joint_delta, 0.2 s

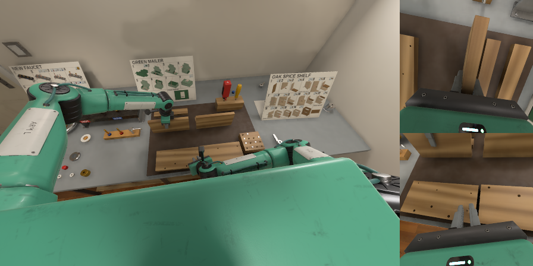R joints 35 30 -97 122 -10 -83 -95, 383 -29 71, 64 17 -75, 25 -97 0, 14. L joints 81 18 -118 75 84 -65 -29, 631 123 75, 1 15 -99, 100 -3 0, 18. Torso joints 846. Base. Head -9 58. Camera 124 -10 762, 52 -8 -85, -15 -99 0

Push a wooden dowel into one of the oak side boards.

R504501503509505492496500 L500501500501499501501482 B500500500
